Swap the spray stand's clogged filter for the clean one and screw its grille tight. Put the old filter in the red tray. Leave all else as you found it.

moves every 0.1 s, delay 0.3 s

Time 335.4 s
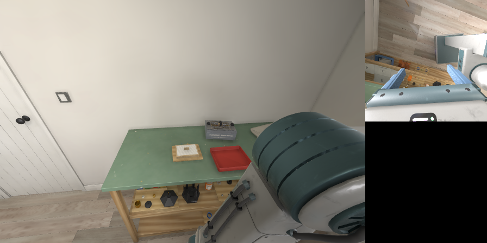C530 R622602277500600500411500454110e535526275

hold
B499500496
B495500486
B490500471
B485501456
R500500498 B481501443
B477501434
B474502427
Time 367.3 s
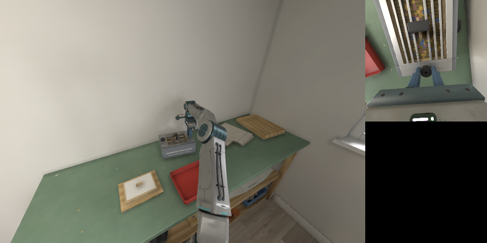C530 R515640446500600500458500591027e531577360

R500500501500440501500
R500500501500439501500e507507502
R500500501501439500500
R499500501501439501500
R499500501500439501500
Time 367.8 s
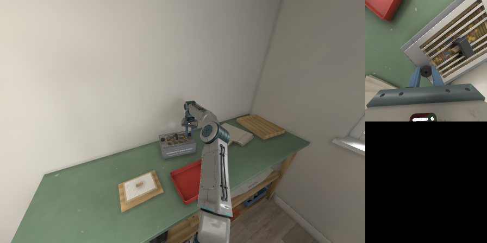C530 R515641446500600499400500497027e534580361

R499500501500439500500e506509502
R499500501500439500500
R499500500500439501500
R499500500501440501500
R499500500500439501500
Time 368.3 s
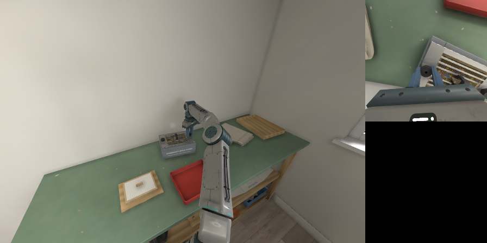C530 R515641446501600499444500417027e537583362

R499500500500439500500e504508502
R499500500500439500500
R500500500500440500500
R500500500500439501500
R500500500500439501500e505506501
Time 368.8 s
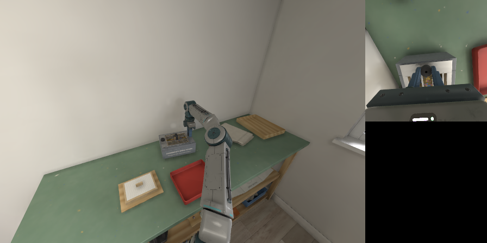C530 R514640446500600500554500416026e539585362

R500500501500443500500
R500500501500463500500
hold
R499500501500497500500
hold
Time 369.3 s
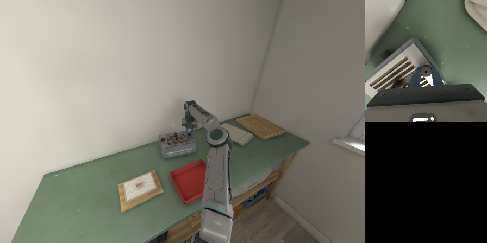C530 R515641446500600500599500484026e540588363

hold
hold
R500500501500501500512
hold
R500500500
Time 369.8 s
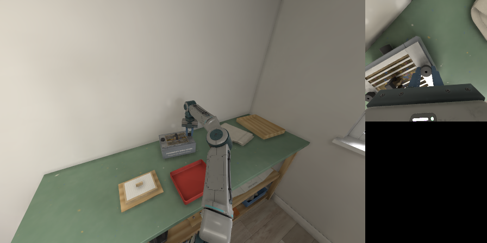C530 R515641446500600500599500487029e540588363

hold
R500500500500513500500
R500500500500535500500
R500500500500553500500e500497498
R499500499500560500500
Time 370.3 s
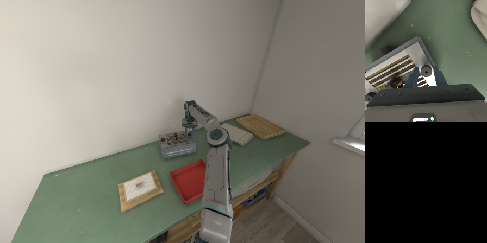C530 R515641446500600499598500481038e540588363

R500501500500561500500
R500500500500561500500
R500499500500561500500e498496499
R501500500500561500500
R500501500499561500500
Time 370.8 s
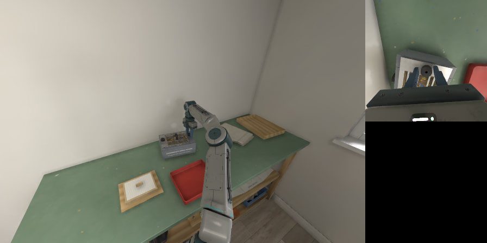C530 R514641446500600500538500407038e539585362

R500500499499561500500
R499499500500560500500e496495499
R500499500500560500500
R500500500500561500500
R500500500500561500500
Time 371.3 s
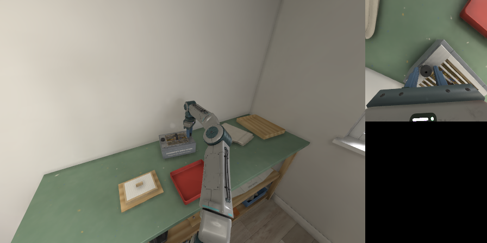C530 R514641447500600500430500429038e537582362

R500500499500561500500e496495499
R500500499499561500500
R500500500499561500500
R500499500500561500500
R500500500500551500500
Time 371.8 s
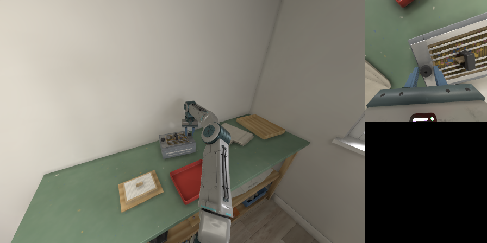C530 R514641446500600500404500527038e534579361

R500500500500535500500e499499500
R500500500500518500479
R501500500500507500500
hold
hold
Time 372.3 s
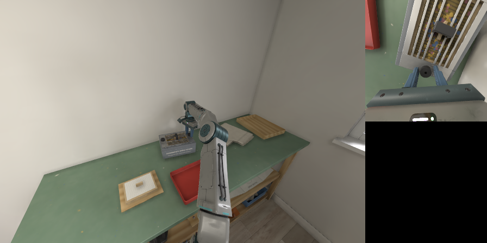C530 R515641446500600499439500579026e533578360

R500499500500487500500
R500499500500465500500
R500499500501448500500
R500498501501441500500
R500498501500440500500e506507502
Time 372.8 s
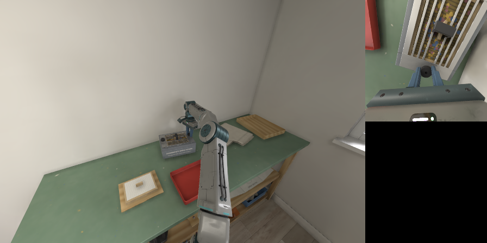C530 R515641446500600500419500558026e533578361

R499498501500440501500
R499497501500440501500
R499497501501440501500
R499496501501439501500e506506501
R499496501501439501500e507507501
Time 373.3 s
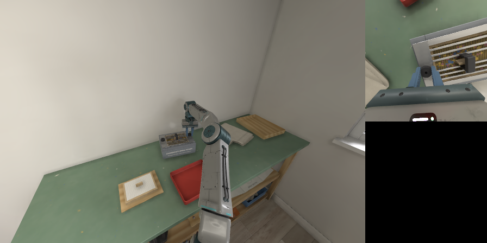C530 R515641446500600499405500469026e535581361

R499496501501440501500
R499495501500440501500
R499495500500440501500
R499495500500440501500
R499494500500440501500e504506501
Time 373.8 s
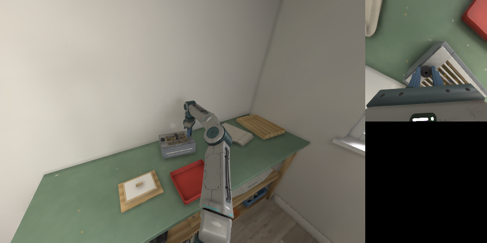C530 R515641446501600499479500402026e538584362

R499494500500440501500e504507502
R499494500500440501500e502506502
R499493500500439501500e501504500
R499499500500452500500e501504501
R500501500500475500500
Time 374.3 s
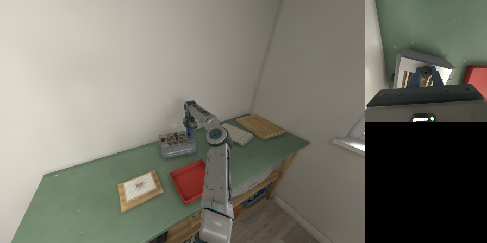C530 R515639446500600500581500441026e540586363

hold
R500500499500499500500
hold
hold
R500486500500509500500
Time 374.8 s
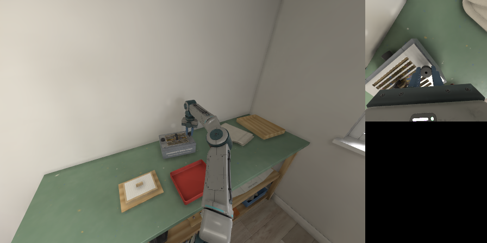C530 R515639446500600500596500471026e540587363

R499473498500520500500
R494468486500536500500
R490475473500548500500
R487485458500556500500
R483494449499559500500e518452464
R481500444499560500500e511451461
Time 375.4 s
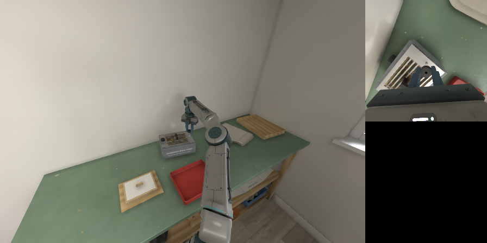C530 R513630443500600500580500440026e541578358

R480501444499560501500e503454460
R482507446499560501500e497459463
R483515451499560501500e490465467
R486530461499557500500e487475479
R490544472499553500500e486488492
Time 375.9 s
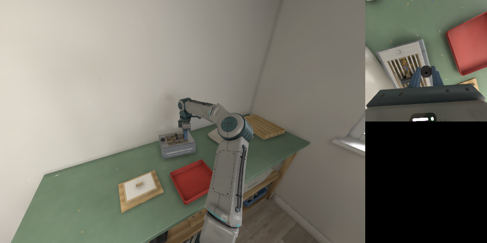C530 R504628418500600501490501401026e545555340

R495553485499545500500e488500505
R498557494500537500500e490510514
R499553498500529500500e492513518
R500547499500524500500e493513518
R500533500501515500500e495510513
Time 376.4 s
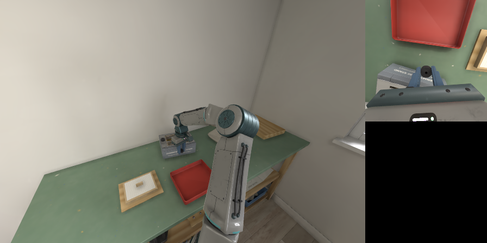C530 R499647403500600499416500446026e539550337

R500521500501507500500
R499509500
R500503500
hold
hold
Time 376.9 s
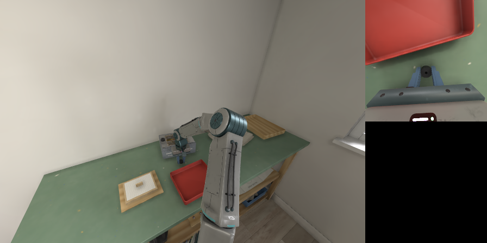C530 R499666403500600500404500473026e537555343

R500501500500500500518
hold
hold
hold
R500494500500501500500
R500484501500503500500
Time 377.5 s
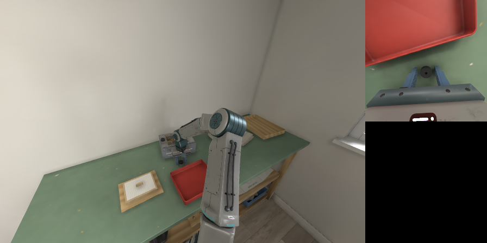C530 R499666403500600500404500473044e537555343

R500470501500512500500
R500457500500528500500
R499447500500542500500
R498443501500550500500e484476474
R494447505500554500500
R488455512499556500500
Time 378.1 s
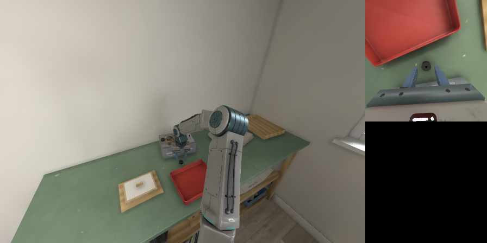C530 R499653403500600500400500499044e533547335

R479465520499558500500
R471476527500558500500e474509516
R464487532500558500500e472517524
R460495536500558500500e467524530
R457500539500558500500e462530533
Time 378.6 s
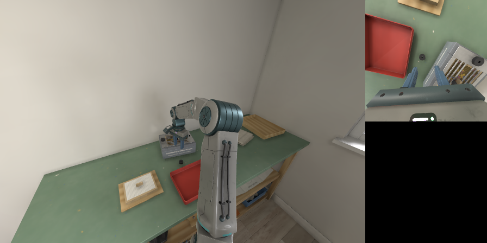C530 R491628410500600500451500587044e521543332

R457501540500558499500e460536533
R462504535500552500500
R472509526501538500500
R484510515501522500500
R494506506501509500500
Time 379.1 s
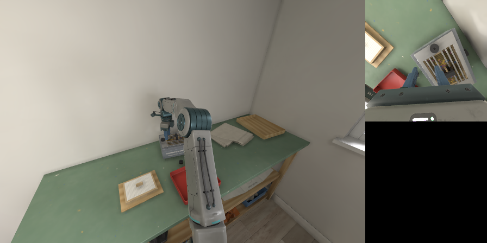C530 R471627429500600499545501589044e503559348

R499502502501503500500
hold
hold
hold
hold
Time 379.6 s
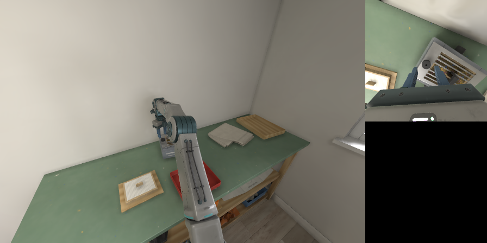C530 R466630433500600500563500578044e499564352

hold
R500514500500500500497
R500526500500500500497
R501530500
R500522500
R500512499
R500505500
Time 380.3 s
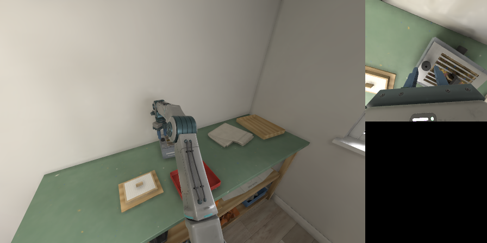C530 R466637433500600500563500578041e499565352

hold
R501500500500500500476
R500500500
hold
hold
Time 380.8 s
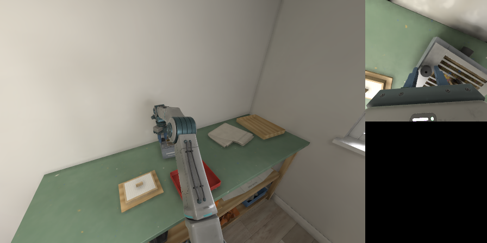C530 R467641433500600500562500578028e499566353

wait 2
R500500500500476500500
R500499500500452500500e511503504
R500499500500438500500
R500499500500438500500
R500499500500438500500
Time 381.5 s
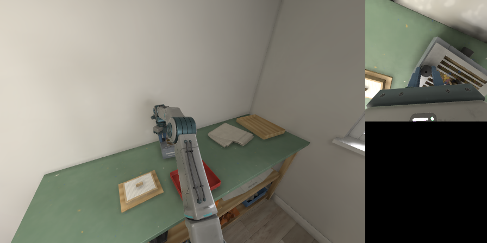C530 R467641433500600500536500593027e501566354

R500499500500438501500
R500499500500438501500e513506505
R500499500500438501500
R500499500500438501500
R500499500500438501500
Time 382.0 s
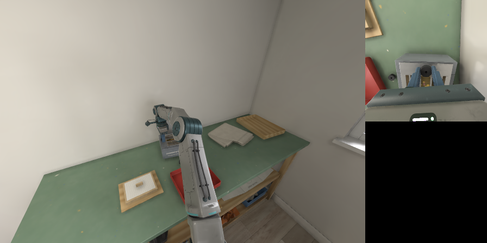C530 R467641433500600500443500582027e506568356

R500499500500438501500e511506505
R500499500500438501500
R500499500500438501500
R500499500500438501500e511508505
R500498500500438501500
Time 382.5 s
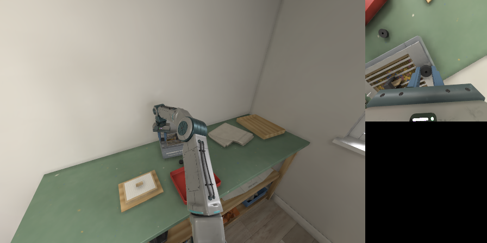C530 R467641433500600500403500478027e511571358

R500498500500438501500
R500498500500438500500
R500498500500438500500e508509505
R500498500500438500500
R500498500500438500500
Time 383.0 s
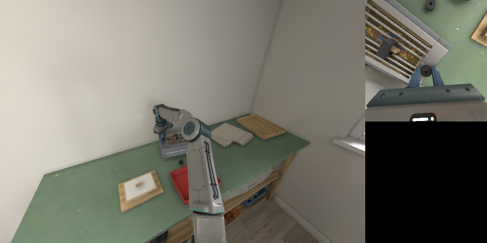C530 R467641433500600500474500403027e515574360

R500498500500438500500
R500498500500438500500e507510505
R500498500500438500500
R500498501500438500500
R500498501500438500500
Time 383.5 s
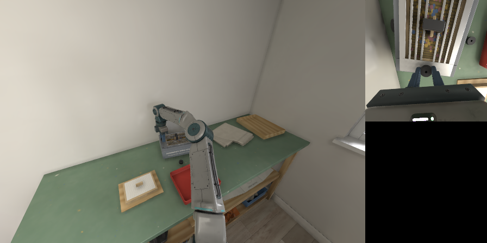C530 R467641433500600500573500431027e519579362

R500498501500441500500
R500498501500461500500
hold
hold
hold
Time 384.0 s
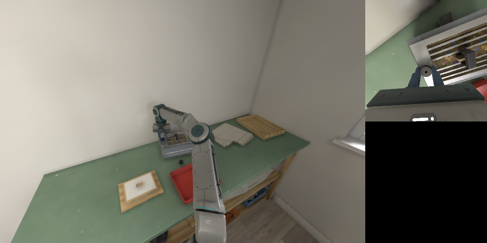C530 R467641433500600500598500521027e521582364

R500498501500500500511
hold
hold
hold
R500501499500514500500e502501500
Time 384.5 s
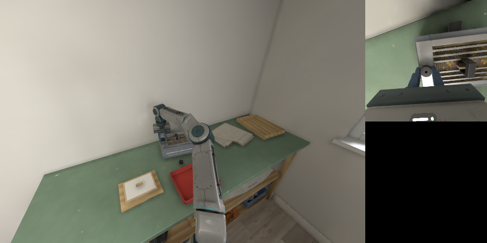C530 R467641433500600500597500524038e520582364

R500501499500538500500
R500501500500556500500
R499500500500563500500
R500500500500564500500e496493497
R501499500500565500500
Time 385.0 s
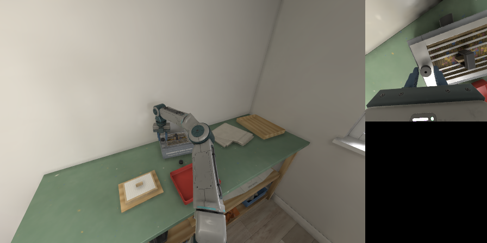C530 R467641433500600500598500480038e520581363

R501500499500565500500
R499500499500565500500
R499500499500564500500e494493496
R500500501499564500500
R501500500499564500500
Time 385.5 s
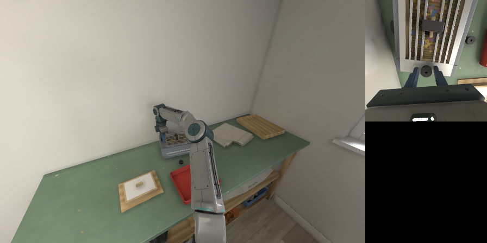C530 R467641433500600500525500403038e517576361

R500499500500565500500
R500499499500565500500e493491495
R500499500500564500500
R500500500500564500500
R500500500500564500500e491494496
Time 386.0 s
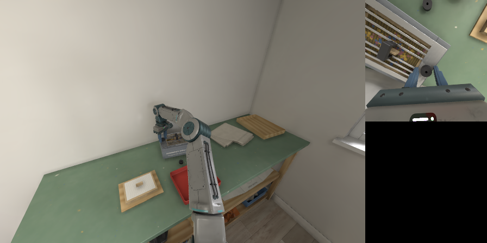C530 R466641433500600500417500445038e513572359

R500500499500564500500
R501500500499565500500
R500499500500565500500e490494496
R500500500500564500500
R500500500500564500500
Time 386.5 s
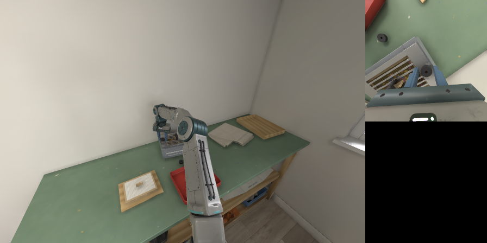C530 R467641433500600500409500541038e508569356

R500500500500564500500
R499500500500564500500e490497496
R500500500500564500500
R501500500500555500500
R500499500500537500500
